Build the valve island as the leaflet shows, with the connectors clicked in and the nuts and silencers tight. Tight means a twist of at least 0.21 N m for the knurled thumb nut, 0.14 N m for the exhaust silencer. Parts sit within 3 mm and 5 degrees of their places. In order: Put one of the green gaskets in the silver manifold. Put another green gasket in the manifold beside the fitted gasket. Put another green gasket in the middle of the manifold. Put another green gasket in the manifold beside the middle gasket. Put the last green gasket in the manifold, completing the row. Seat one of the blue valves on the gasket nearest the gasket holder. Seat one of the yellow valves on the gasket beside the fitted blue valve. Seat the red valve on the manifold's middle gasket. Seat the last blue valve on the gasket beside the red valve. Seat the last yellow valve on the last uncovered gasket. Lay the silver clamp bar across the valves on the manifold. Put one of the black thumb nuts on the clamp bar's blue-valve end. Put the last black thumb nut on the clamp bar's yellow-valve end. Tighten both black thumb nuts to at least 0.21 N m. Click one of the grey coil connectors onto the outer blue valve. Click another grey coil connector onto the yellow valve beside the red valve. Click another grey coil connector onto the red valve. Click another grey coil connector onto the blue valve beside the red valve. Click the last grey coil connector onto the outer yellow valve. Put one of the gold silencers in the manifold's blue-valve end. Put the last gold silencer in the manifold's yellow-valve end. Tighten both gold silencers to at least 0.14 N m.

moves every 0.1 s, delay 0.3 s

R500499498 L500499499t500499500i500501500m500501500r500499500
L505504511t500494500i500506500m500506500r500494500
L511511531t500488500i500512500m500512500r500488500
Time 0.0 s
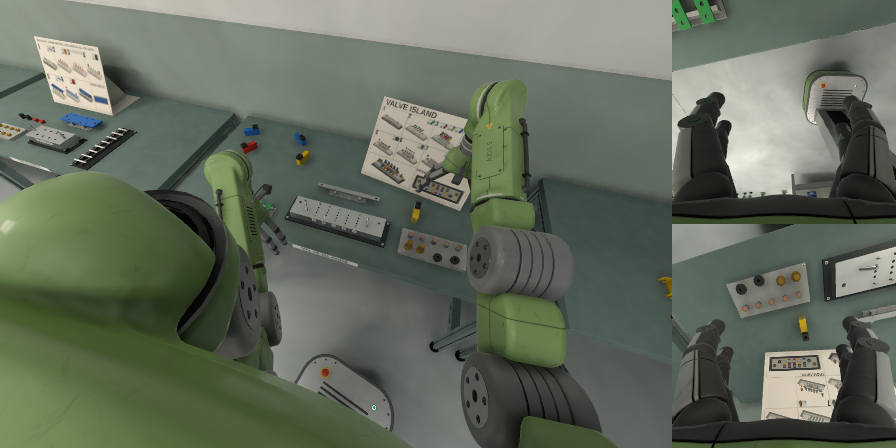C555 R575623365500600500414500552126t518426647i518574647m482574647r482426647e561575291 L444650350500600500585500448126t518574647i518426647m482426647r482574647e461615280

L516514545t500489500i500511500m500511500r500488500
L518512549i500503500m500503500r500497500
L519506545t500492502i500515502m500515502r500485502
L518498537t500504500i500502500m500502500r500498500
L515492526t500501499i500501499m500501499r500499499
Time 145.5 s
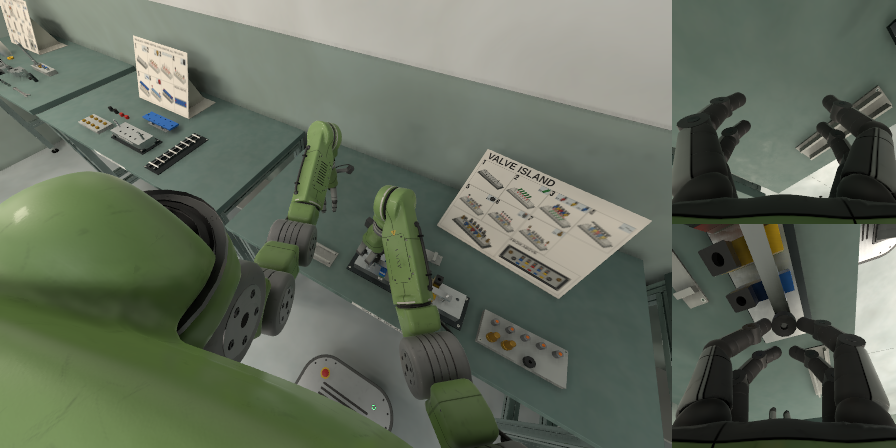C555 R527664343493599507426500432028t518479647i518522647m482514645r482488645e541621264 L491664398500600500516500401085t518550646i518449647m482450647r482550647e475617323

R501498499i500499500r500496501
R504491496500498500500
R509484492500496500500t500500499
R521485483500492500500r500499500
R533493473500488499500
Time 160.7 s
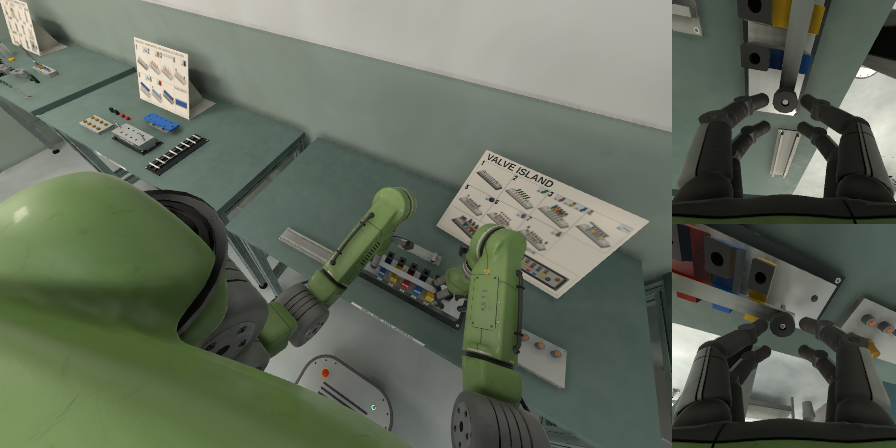C555 R577665307498599489599500485034t518475647i518525647m482525646r482476647e554609240 L526665342491599504461500408034t518526647i518475647m482476647r482525646e480628288

Rt500505500i500495500r500505500 Lt500494500m500505500r500496500
R499499499t500505500i500496500m500496500r500505500 Lt500495500i500505500m500505500r500496500
Rt500499500i500501500m500496500 Lt500499499i500504500r500496500
R499499499500503500500t500499500m500496500 L500499499500502500500t500496499i500504499m500504499r500497499e500497500
R498500500500514500500t500506498i500492498m500495498r500506498 L500500501500513500500t500491496i500512495m500510496r500490496
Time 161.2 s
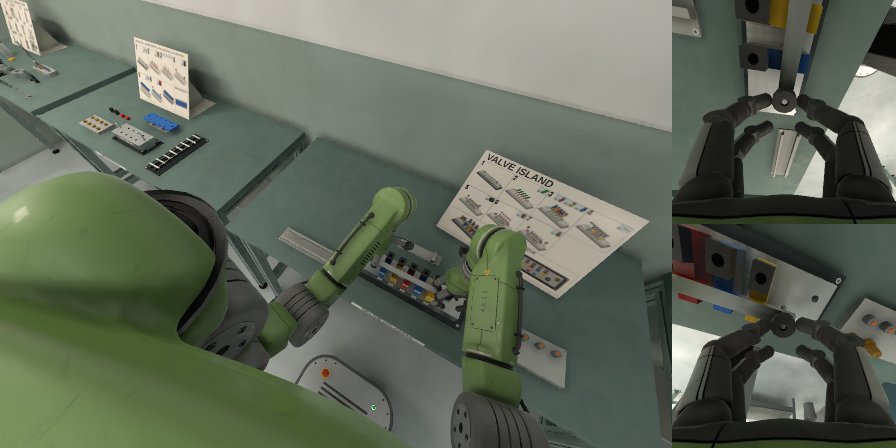C555 R577665307498600490599500484026t518479647i518521647m482522646r482480647e554610240 L525665342491599504459500409026t518521647i518479647m482480647r482521646e480628288

R496499501500527500500t500512496i500484495m500489496r500513495 L501500502500527500500t500485494i500519492m500516493r500484493
R494500501500542500500t500516494i500478492m500484493r500518492 L503499503500542500500t500485494i500520492m500515493r500485494
R494499503500551500500t500513496i500481493m500489496r500512495 L505499504500551500500t500485495i500520492m500510496
R494499504500556500500t500514495i500480492m500493497r500507497 L506499503500556500500m500506498
R495499505500557500500r500505498 L507499501501557499500
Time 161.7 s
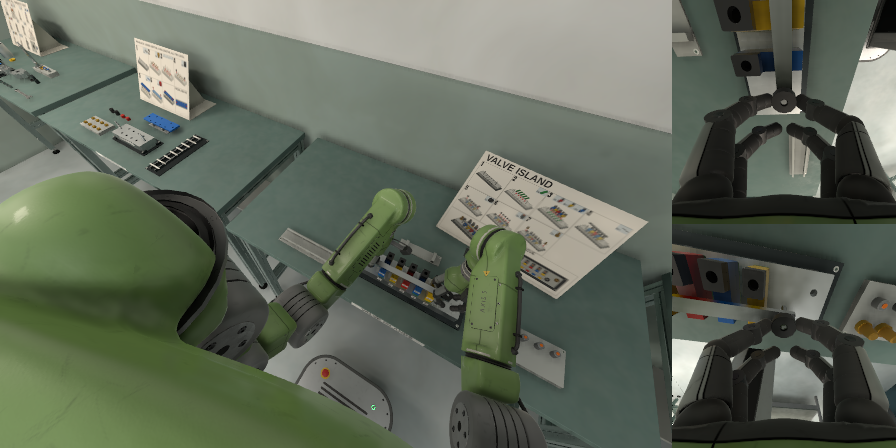C555 R576666308496599491591500458023t518481646i518520646m482512644r482491644e554611240 L526666343492599506437500422022t518519646i518481646m482494642r482508642e479628287

R496499506500557500500t500513495i500481493m500496498r500504498 L507499500500557499500t500486495i500519493m500505498r500495499
R497499507500557500500t500512496i500482494m500497499r500503499 L507499498500556500500t500488496i500517494m500503499r500497500
R499499507500557500500t500511496i500483494m500498499r500502499 L507499497500556500500t500489496i500516495m500501500r500499500
R501499507500557500500i500483494r500501500 L506499495500557500500t500490496i500514495m500499500r500501500
R502499506500557500500t500509497i500484495m500499500 L505499494500556499500t500491497i500512496m500498501r500502501
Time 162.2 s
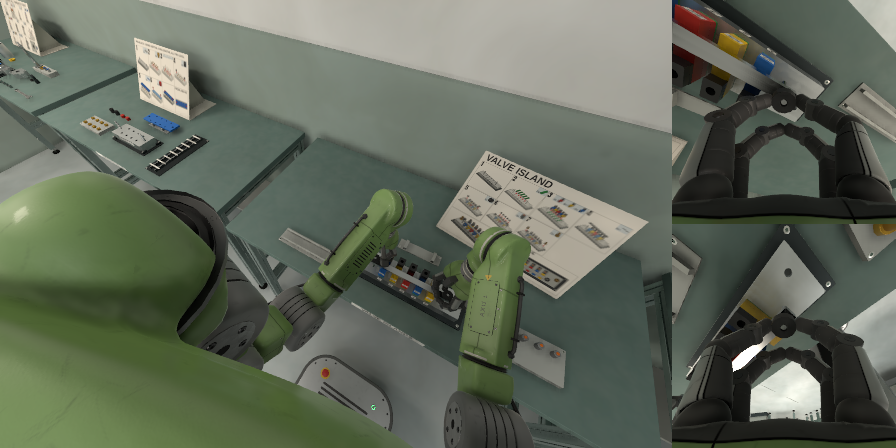C555 R573666311490599499514500401022t518481646i518519646m482508642r482495642e554618240 L530666345501599510401500511022t518518647i518481646m482495642r482507642e478628286

R503499506500557500500i500485495r500499500 L504499493500556499500t500493497i500510496m500497501r500503501
R505500505501557500500t500508497i500486495m500500501 L502499492500557500500i500510497m500497501r500503501
R506499503501556500500m500501500r500499500 L501500491500557500500t500493498
R507499502500557500500i500487495 L499500491500556500500t500490497i500513496m500501500r500499500
R507500501500557500500m500501500 L498499492500556500500t500487496i500517494m500506498r500494498
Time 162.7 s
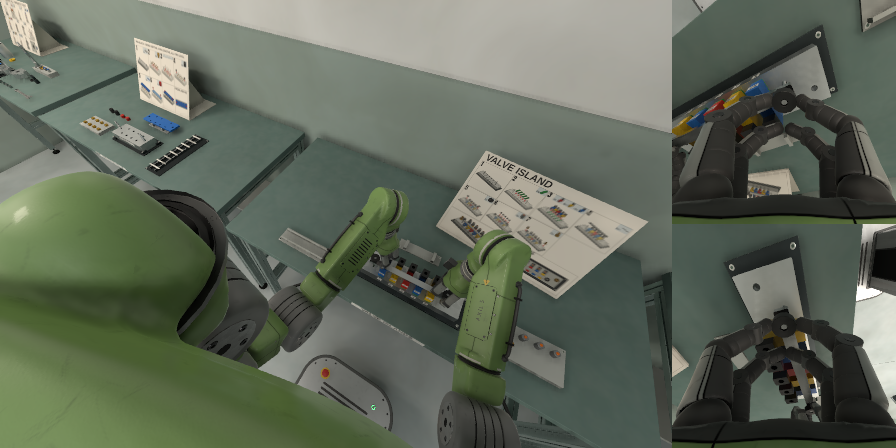C555 R575666315494599508422500437023t518481647i518520647m482508643r482494642e554626240 L533666342510599504457500590023t518519647i518480646m482492643r482510643e476625285

R507500499500557500500i500486495m500499500 L496499492500556500500t500487495m500506497
R507499497500557500500t500510496i500483494m500497499r500502499 L495499493500557500500i500515494m500503498r500497498
R506499496500557500500t501511496i500482494m500496499r500504499 L493500494500557500500t500490496i500513495m500499500r500501500
R506499495500557500500 L492499495500557500500t500491497i500511496m500498501r500503501
R505499494500556500500i500483494 L492499496500556500500t500492497m500498501
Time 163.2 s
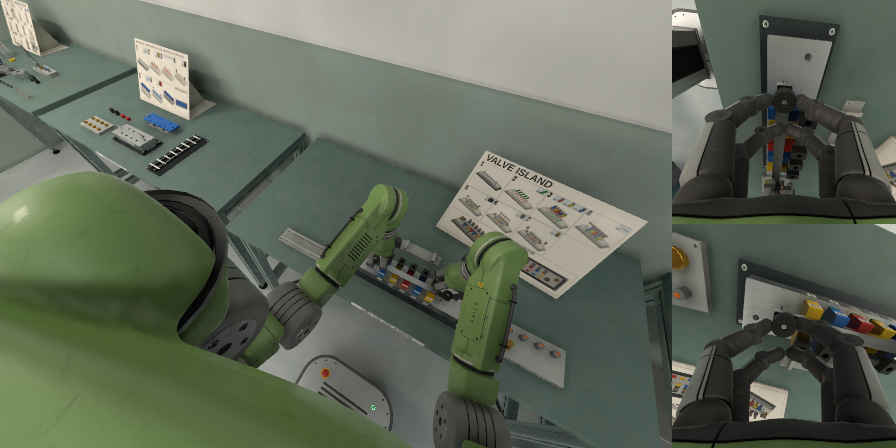C555 R579666315503599510406500533023t518481647i518520646m482509643r482493642e554631240 L533666338509599494554500584022t518519647i518481646m482494642r482508643e476620286

R503500493500557500500t500510496i500484494m500498499r500502499 L491499498500557500500t500490497i500512496m500500501r500500501
R501500492500557500500t500509497i500485495m500500499r500500499 L491499500500557500500m500501500r500499500
R500499492500557500500i500486495r500499500 L492500501500556500500r500498499e502491501
R499499492499557500500i500487495 L493499502501550500500t500490497i500511496m500500499r500500499
R497499492500556500500t500511496i500484494m500498499r500502499 L494499502501541500500t500491497i500510496m500498500r500502500
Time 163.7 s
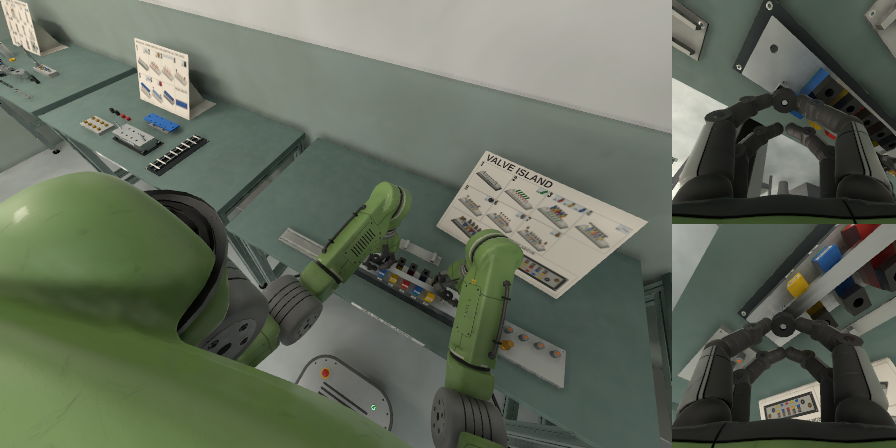C555 R582666312510599503479499598022t519481646i518519646m482508643r482495642e554633242 L529666336500599489600500497023t518520647i518481646m482492643r482510643e477613287

R496499493500550500500t500512496i500484494m500497499r500504499 L496499501500524500500t500492497i500509497m500497501r500503501
R496500495500541500500i500483494 L498499500500509500500e501505501
R498499497500525500500m500497499r500503499 Lt500490497i500512496m500501500r500499500
R499499498i500484494r500502499 Lt500488496i500514495m500504499r500496499
Rt500511496i500485495m500498500r500501499 L499499499500500500500i500515495m500505498r500495498
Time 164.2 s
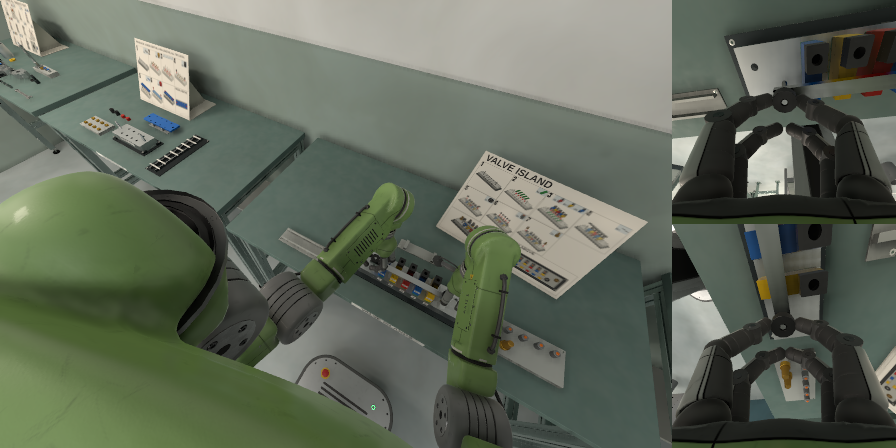C555 R581666308508599493568500573022t519481647i518519646m482508642r482495642e554629243 L527666337493599492575500434023t518520647i518481646m482491643r482511643e477609286

Ri500486495m500499500 Li500514495m500503499r500497499
Rt500510496i500487495m500500501r500499500 Lt500490496i500512496m500499500r500501500
Rt500508497i500490497m500500499 Lt500493497i500508497
Rt500503499i500497499m500500499r500501500 Lt500498499i500503499m500499500r500501500
R500498499500498500500t500499500i500501500m500500499r500501500 L500498499500498500500t500501500i500499500
R501497500500487500500t500499500i500501500m500501500r500499500 L501496498500486500500t500501500i500499500
R502496502500473500500t500498500i500501500m500502501r500498500 L503495497500472500500t500501500i500498500m500498500r500502500
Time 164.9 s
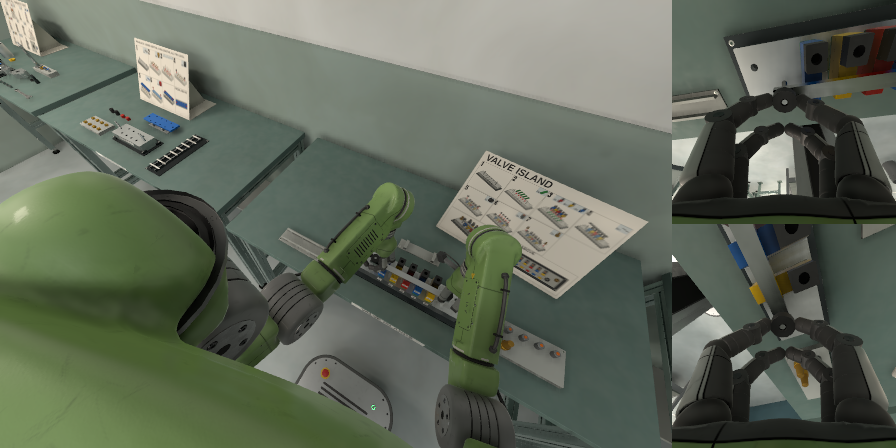C555 R580666308507599492578500563023t519480647i518519646m482509643r482494642e554627243 L526666337493599492575500434023t518520647i518481646m482493643r482509643e477611286

R503496504500458500500t500498500i500502500m500503501r500497500 L505497497500458500500t500502500i500498500m500497500r500503500
R503498505500448500500t500495500i500505500m500508502r500491502 L506499497500449500500t500505500i500495500m500491501r500508501
R501500506500444500500t500497500i500504500m500511503r500487503 L507500498500444500500i500496500m500487503r500511503
R500500507501444500500t500499500m500511503r500487503 L507500500500444500500t500502500i500498500m500488503r500511503
R498499507501443500500m500508502r500490502 L507500501500443500500m500491503
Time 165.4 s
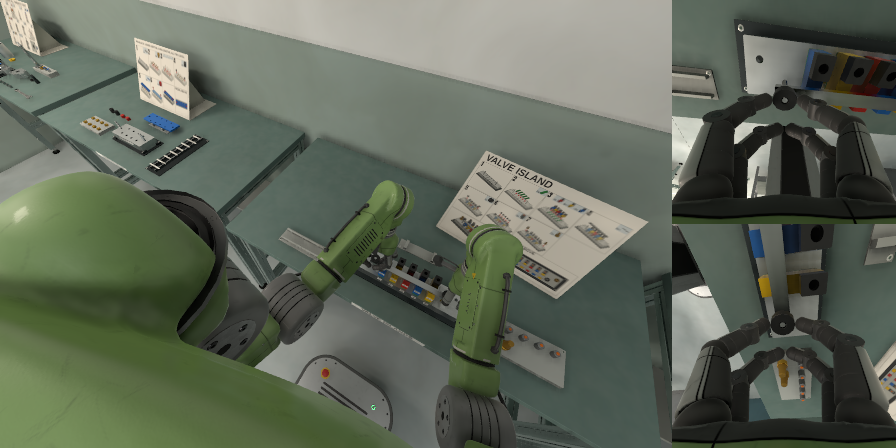C555 R581665309509599494552500586028t519477647i518521647m482510643r482492642e554627243 L528665336496599490593500464028t518522647i518479647m482491643r482510643e478613287

R497499506500443500500 L507499503500443500500r500505501
R496500506500443500500m500503501r500497501 L506499504500443500500m500497501r500503501
R495500505500443500500r500498501 L504500505500443500500
R494499504500444500500 L503500506500443500500
R493499502500444500500 L501499506500443500500m500499500
